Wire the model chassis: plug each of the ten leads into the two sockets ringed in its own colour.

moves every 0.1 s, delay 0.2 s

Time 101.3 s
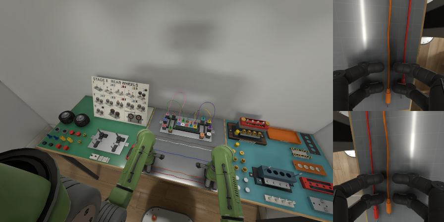C548 R560693300497599487523513596011t518486631i518513630m482514630r482486631e553628231 L477693319497599486477486404012t518514631i518486630m482486630r482513630e457629253

Li500505500m500505500
Ri500496501m500496501r500505500 Lt500495500i500505500m500505500r500496500
Rt500504500i500496501m500496501r500505500 Lt500496500i500505500m500505500r500495500
Rt500504500i500496501m500496501r500505500 L499501499t500496500i500505500m500505500r500496500
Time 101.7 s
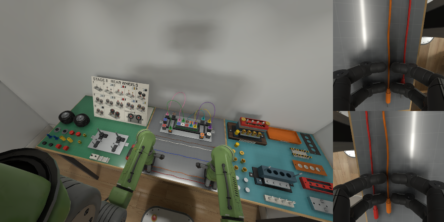C548 R560693300497599487523513596002t518491631i518510630m482510630r482490631e553628231 L477693319497599486477486404003t518509631i518490631m482491631r482510630e457629253

Rt500504500i500496501m500496501r500505500 Lt500496500r500496501
R500496500t500505499i500495500m500498500r500500499 L500495500t500496500i500506500m500506500r500496501
R500486502t500505499i500495500m500500499r500500499 L501486504t500495499r500495500
R501473509t500506498i500494499m500500499 L504473511t500494499i500507499m500501498r500500499
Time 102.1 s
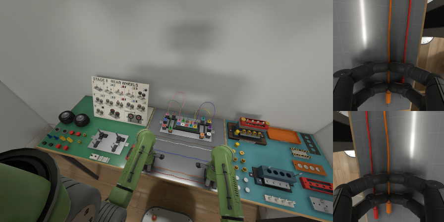C548 R560693300497599487523514596000t518494632i518507632m482508632r482493632e553628232 L477693319497599486477486404000t518506632i518493632m482493632r482507632e457629254

R502461516t500504496i500494496m500494497r500507497e502488518 L507461517500499499500t500496497i500506496m500507495r500494496e503491509
R503456522501502501500t500506494i500491494m500492496r500509496e501494513 L509457523501497497500t500492493i500512491m500513491r500487492e506485523
R504458527503504503500t500507494m500491496r500510496 L511459529501495494500t500489490i500518486m500519488r500482489
R505465529505507506500i500490494m500490495r500510495 L513464530502494491500t500487490i500519486m500520487r500481488
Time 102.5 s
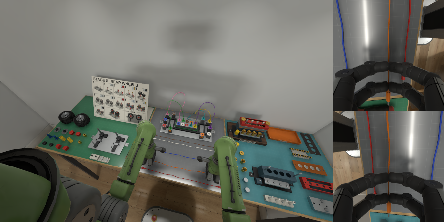C548 R561678306496599488524512596000t518494633i518506632m482507631r482493631e554625238 L480679326500599487479488403000t518505633i518494633m482494632r482507631e459625260

R504472526508509507500t500508494i500489493m500489494r500511494e504484514 L514470530503492489500e502493513
R503478523510511508500t500509494m500488493r500511493 L514474530504491487500t500491493i500514490m500515490r500486491
R503482521510512509500t500509493i500488492r500512492 L514477530504490486500t500493495i500511493m500511493r500490494
R504485521511512509500i500487492m500487492 L514481531504490486500m500512493r500489494
